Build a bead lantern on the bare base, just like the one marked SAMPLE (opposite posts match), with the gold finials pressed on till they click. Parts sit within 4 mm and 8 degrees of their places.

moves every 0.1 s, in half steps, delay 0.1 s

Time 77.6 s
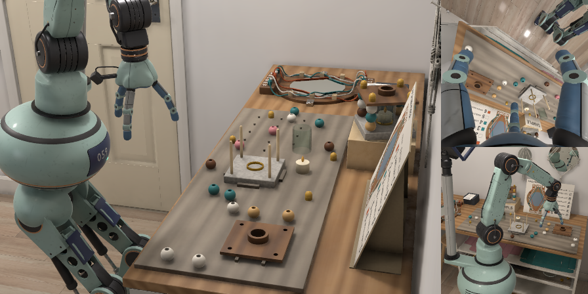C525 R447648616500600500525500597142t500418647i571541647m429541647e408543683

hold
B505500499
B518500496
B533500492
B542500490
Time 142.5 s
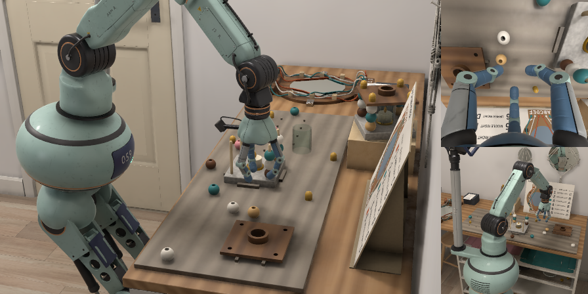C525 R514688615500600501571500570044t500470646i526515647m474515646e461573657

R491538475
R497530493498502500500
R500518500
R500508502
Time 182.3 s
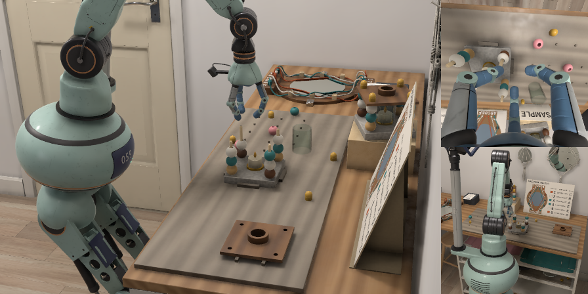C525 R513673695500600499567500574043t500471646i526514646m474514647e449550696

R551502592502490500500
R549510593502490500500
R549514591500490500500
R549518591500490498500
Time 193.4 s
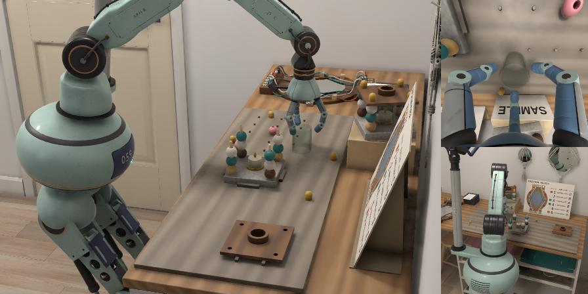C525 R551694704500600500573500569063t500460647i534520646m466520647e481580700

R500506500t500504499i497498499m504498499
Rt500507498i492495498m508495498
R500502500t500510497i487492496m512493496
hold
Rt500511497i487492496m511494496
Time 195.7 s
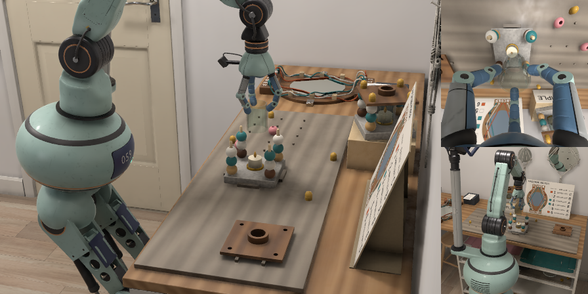C525 R516663668500600500572500569050t500466646i529517646m472516645e447550687

R497508497
hold
hold
Ri488491496m511494497
hold
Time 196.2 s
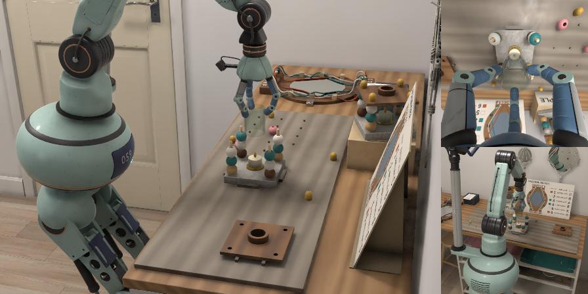C525 R516664667500600500573500569050t500466646i529517646m472516646e447550687

hold
R500516500
R500536500
R500552500
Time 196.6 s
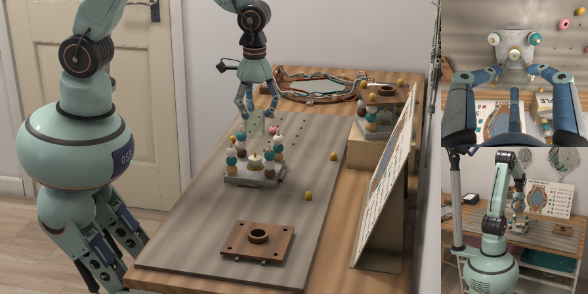C525 R516667667500600500573500569050t500466646i529517646m473516646e449551687

R500564502
R496568501499500494500
R493564503496500489500
R493546503496500489500
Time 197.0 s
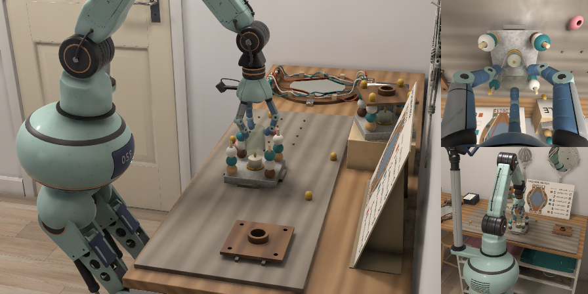C525 R515682667504600499573498569050t500466646i529517646m473516646e455555685

R498530502498500491500
R500520500
R502514498
R500508500
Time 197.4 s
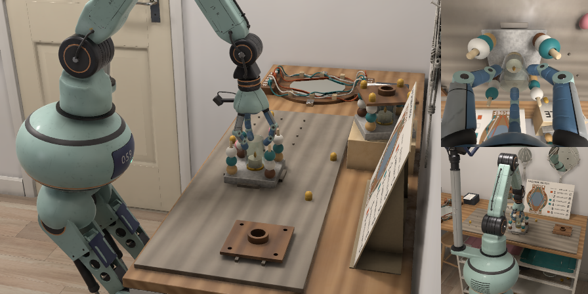C525 R515687667507600498572496569050t500466646i529517646m473516646e457557684

R498504502
R495504503
R494504501502500502500
R498506500501500506500
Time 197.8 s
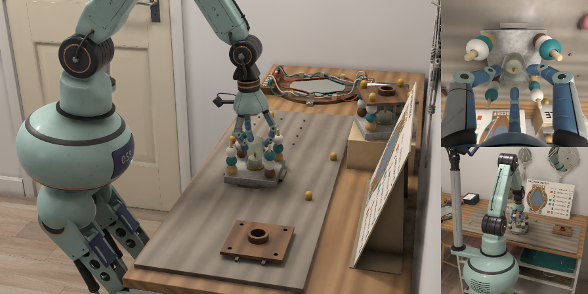C525 R515688668507600498572496569050t500466646i529517646m473516646e457557684

R504506499502500509500
R508504500502500509500
R509506498502500509500
hold
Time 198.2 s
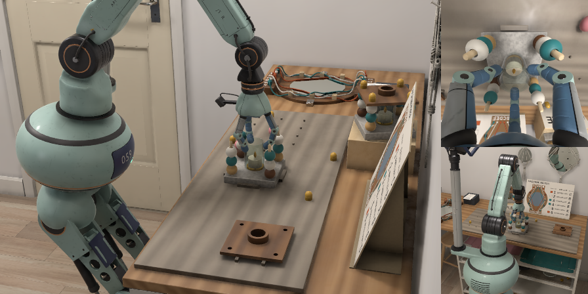C525 R516689667500600499573500569050t500466646i529517646m473516646e461560683

hold
hold
Rt500505499i493496498m506497498
Rt500499500i499500500m501500500
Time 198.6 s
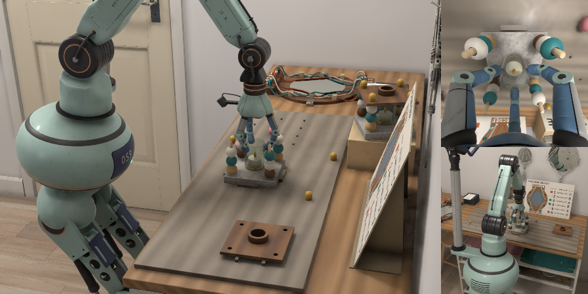C525 R516689667500600500573500569051t500466646i529517646m473516646e461560683

Rt500498500i502501500m498501500
Rt500496500i504502500m496502500
Rt500496500
Rt500497500
Ri502501500m496502500
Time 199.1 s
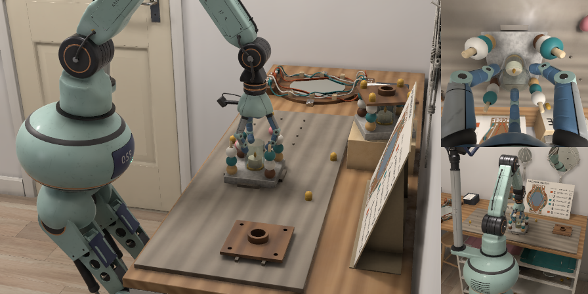C525 R516689667500600500573500569059t500461646i533519646m469518646e461560683

hold
Rt500499500
Ri501501501
R500498500t500499501
hold
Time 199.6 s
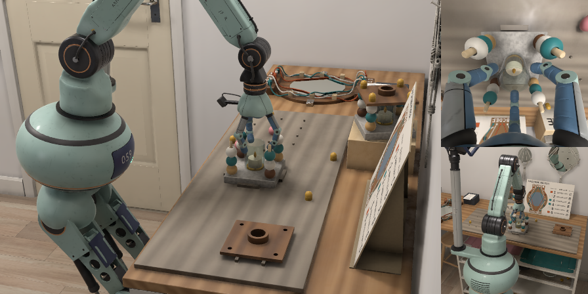C525 R516689667500600500573500569064t500460646i535520646m466520646e461560683

R500490500
R500476500
R500462490m499500501
R499452475
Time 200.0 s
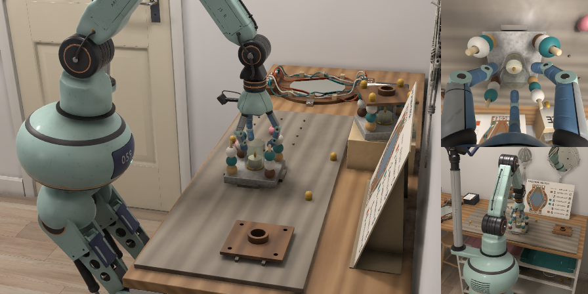C525 R516685667500600500573500569064t500460647i535520647m466520646e458558684

R498442454
R497434434
R497436423
R498448420
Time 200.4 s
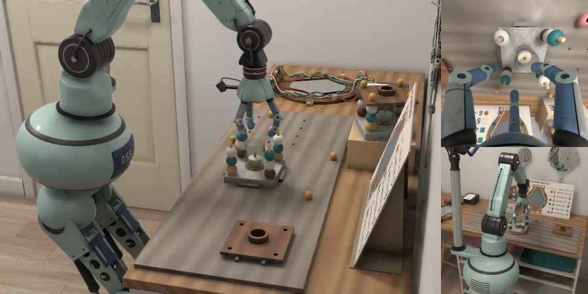C525 R515670653500600500573500569065t500460647i535520647m465520647e452554681

R499474416
R498500411
R498520407
R497530403
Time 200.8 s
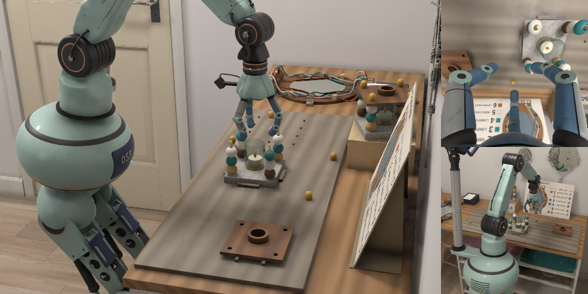C525 R515668637500600500572500569065t500460647i535520647m465520647e453558673

R498534401
R498534401
R498534401
R496536399
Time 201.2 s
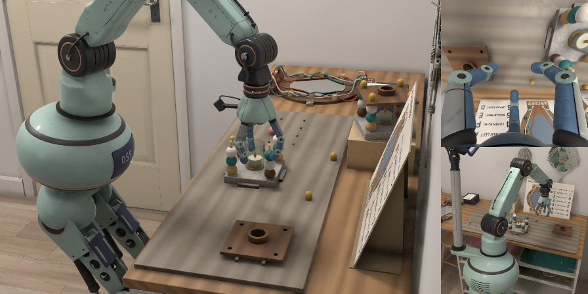C525 R514675615500600500572500569065t500460647i535520647m465520647e458567660

R496536399
R498534401
R499536405
R498538409
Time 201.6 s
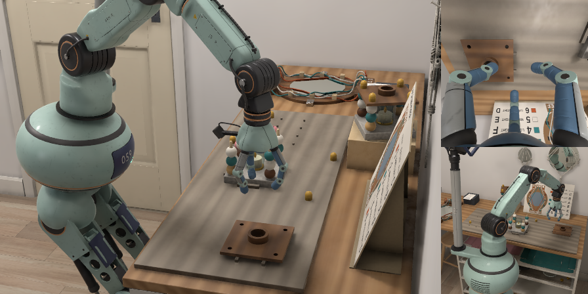C525 R514683593500600500572500569065t500460647i535520647m465520647e461581647

R497538430
R499538459
R500532482
R501524494
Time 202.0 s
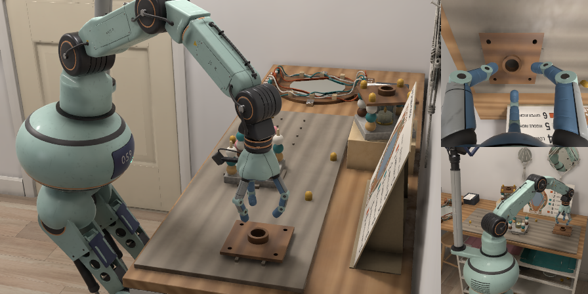C525 R513692579500600500572500569065t500460647i535520647m465520647e462592639

R500514500500502500500
hold
R500502500
hold
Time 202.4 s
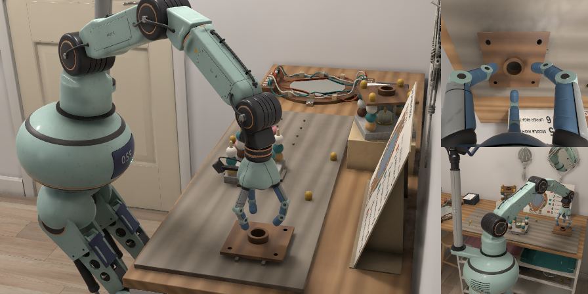C525 R513694579500600500573500568065t500460647i535520647m465520647e462593639

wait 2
R500512500t500503499i497498499m503498499
R500528498t500508498i490494497m510494497
R500540498t500503499i496498499m504498499
R500544498t500507499i491495498m509495498
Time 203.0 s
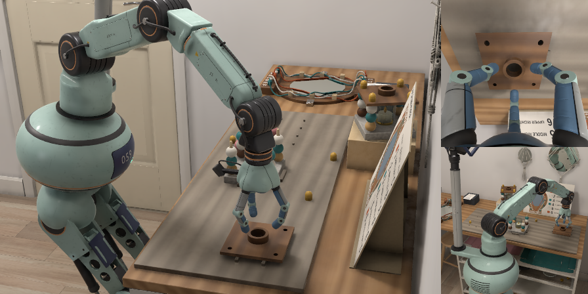C525 R513698579500600500573500568054t500464646i530517645m470517645e463597638

R500534500t500508501i494497501m506497501
R500520500t500510501i492495501m508496501
Rt500504501i502501501m498501501
R500504500t500504498i494496498m505497498
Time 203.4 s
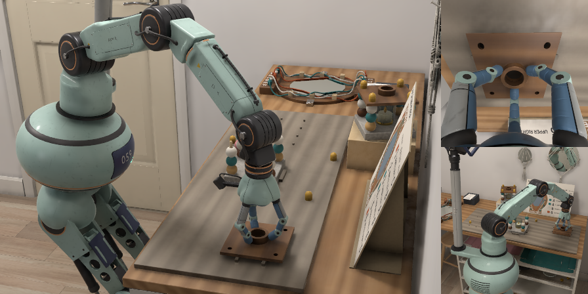C525 R513704579500600500573500568044t500469647i526516647m474515647e464599637

Rt500510495i486491493m514492493
Rt500514494i480487491m520489491
Ri481488491m518490492
hold
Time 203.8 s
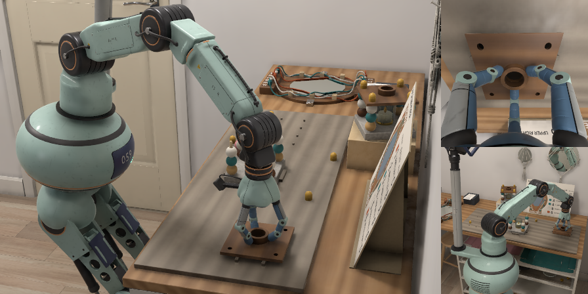C525 R513704579500600500573500568042t500470646i525515646m476514645e464600637

Ri482489492
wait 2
R500486500
R501470506
R499456531
R497452559
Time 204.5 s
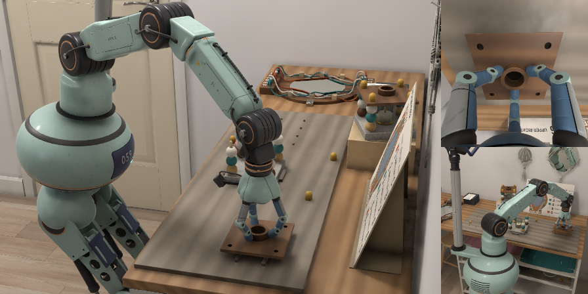C525 R513699582500600500573500568042t500470646i525515646m476514645e463594639

R496448579
R496446589
R496448591
R497448594
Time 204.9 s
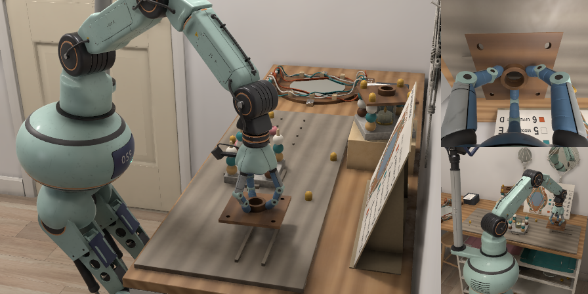C525 R512689598500600499573500568042t500470646i525515646m476514645e460576652

R497448594
R497448594
R497452594
R497456596
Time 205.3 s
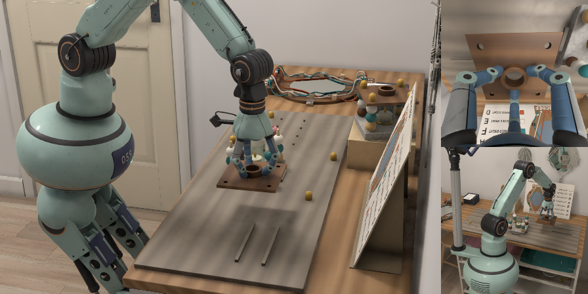C525 R512678618500600499573500568042t500470646i525515646m476514645e456563665

R496470600
R496484600
R498494590
R497498575
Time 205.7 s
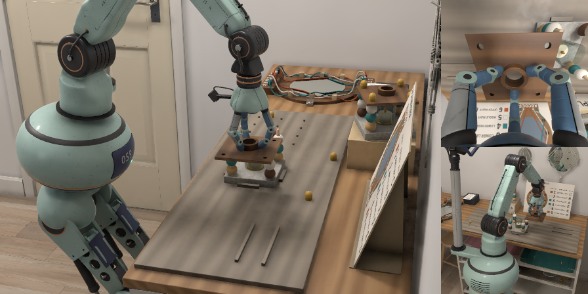C525 R511672640500600499573500568042t500470646i525515646m476514645e451555676

R499500549
R500498527
R500500510
hold
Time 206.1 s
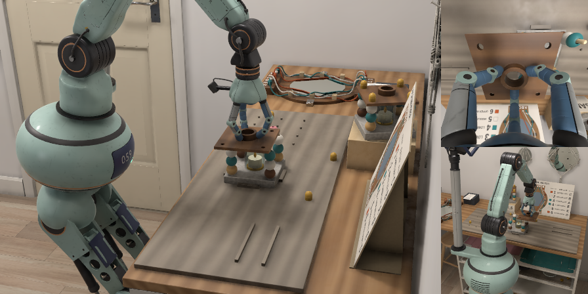C525 R511672649500600500573500568042t500470646i525515646m476514645e450554679

Ri482488492m517492493
hold
hold
R505498515
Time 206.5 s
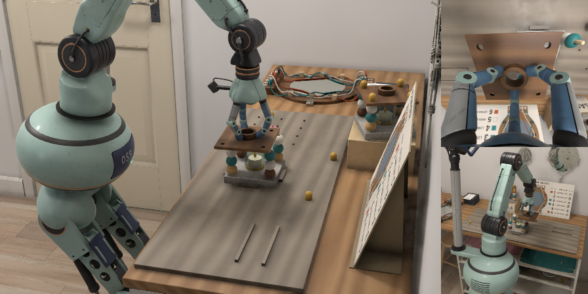C525 R511672649500600500573500568042t500470646i525514646m476515645e450554679

R509498531
R515500544
R517500553
R518502555
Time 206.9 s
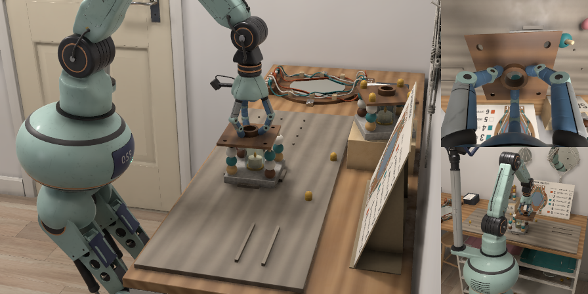C525 R513672657500600500573500568042t500470646i526514646m476515645e451553683

R517504553
R512512538
R506518520i481489491m516490493
R503520507
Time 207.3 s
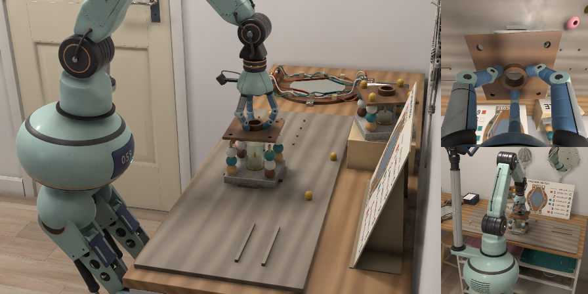C525 R516674666500600500573500568042t500470646i526514646m476515645e453554685

R500518502
R500518500
R500518500
R500518500
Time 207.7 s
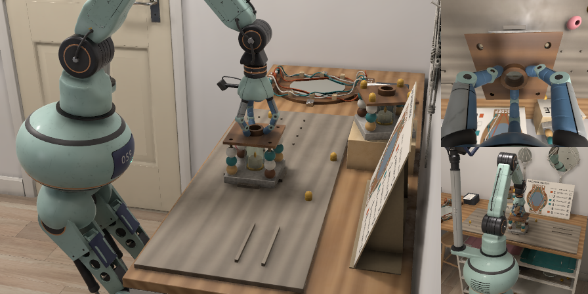C525 R516678667500600500573500568042t500470646i525515646m476514645e456556685

R500516500
hold
R500502500
hold
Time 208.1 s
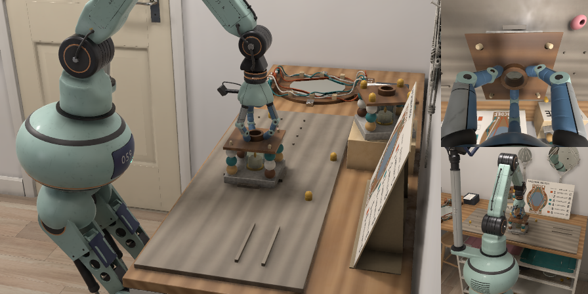C525 R516681667500600500573500568042t500470646i525515646m476514645e457557684

hold
Rt500510496i486491494m513493495
Rt500504499i495497499m504498499
Rt500499500i501501500m499501500
Rt500497500i503502500m497502500
Rt500496500i504502500m496502500
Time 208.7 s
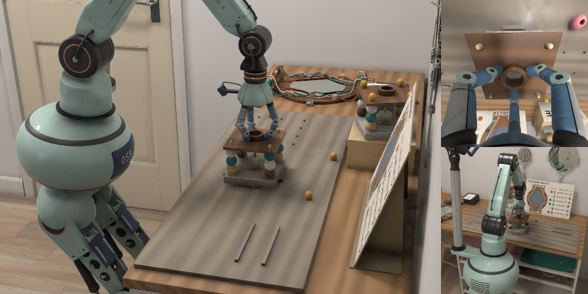C525 R516681667500600500573500568047t500467646i527516646m473515646e457557684

hold
Rt500498500m497502500
Rt500498500i502501500m497502500
Ri502501500
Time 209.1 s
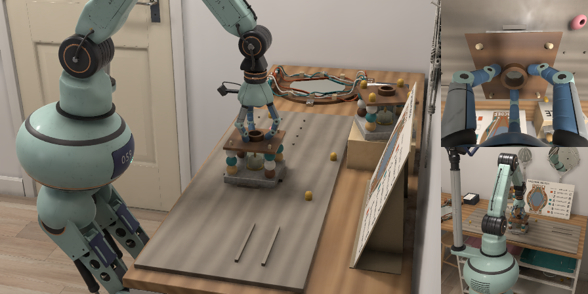C525 R516681667500600500573500568053t500465646i530517646m470517646e457557684

Rm498501501
hold
R500498500m499501501
R500494500
R500484500
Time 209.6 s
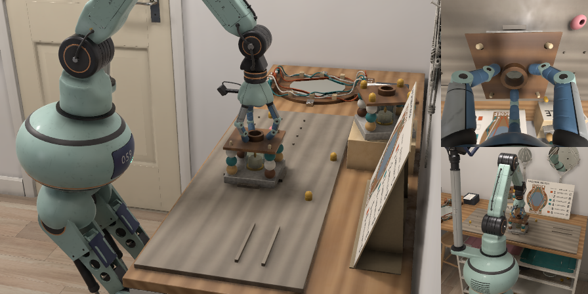C525 R516680667500600500573500568057t500464646i531518646m468518647e456556684

R503470497i501500501
R514460485
R527458469
R536466457
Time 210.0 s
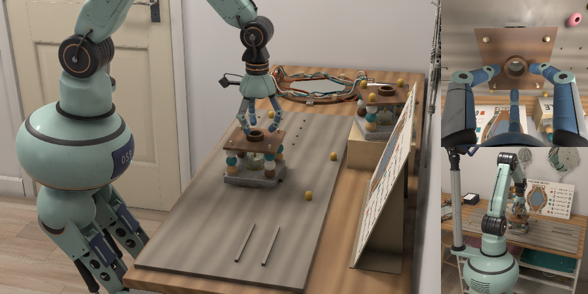C525 R519672664500600500573500568058t500464646i532518647m468519647e454555684

R540480452t500505501i495497500m504497500
R542502452t500509501
R544522449t500504500i495497500m505497500
R550540442t500505500i495497500m505498500
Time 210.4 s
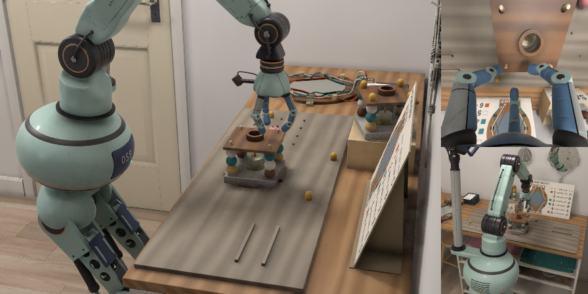C525 R528672653499600501573500568047t500470647i528516647m472516647e461561679

R555550437i495498500m505498500
R558556433t500504499i496498499m503498499
R558556433t500509497i490495496m509494496
R553556438498498498500t500501500i499500500m501499500
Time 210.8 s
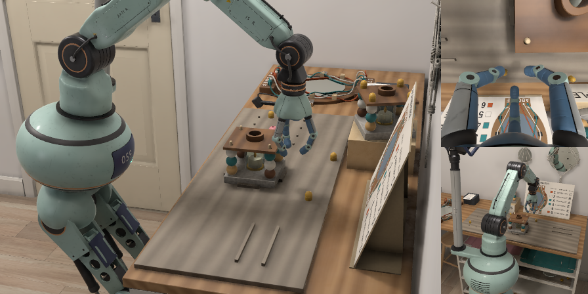C525 R541684639499600501573500568036t500475646i522513646m477513646e472577670

R547554445
R531548464i504502502
R516540483
R505530495t500499500
